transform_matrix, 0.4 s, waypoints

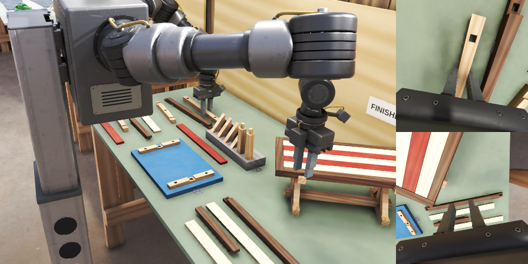R 441 -390 204, 0 0 -100, 12 -99 0, 28. L 527 376 18, 0 0 -100, -99 -13 0, 19. Base. Camera -108 -1026 714, 35 82 -46, 92 -39 1
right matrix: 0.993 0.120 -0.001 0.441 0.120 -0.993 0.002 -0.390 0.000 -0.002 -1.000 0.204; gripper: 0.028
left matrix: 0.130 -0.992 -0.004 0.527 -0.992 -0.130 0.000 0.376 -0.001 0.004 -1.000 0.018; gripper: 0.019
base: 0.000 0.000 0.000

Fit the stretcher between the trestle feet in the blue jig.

right matrix: 0.993 0.119 0.001 0.441 0.119 -0.993 0.003 -0.391 0.001 -0.003 -1.000 0.204
left matrix: 0.124 -0.992 -0.029 0.469 -0.992 -0.124 -0.001 0.290 -0.002 0.029 -1.000 0.132; gripper: 0.000
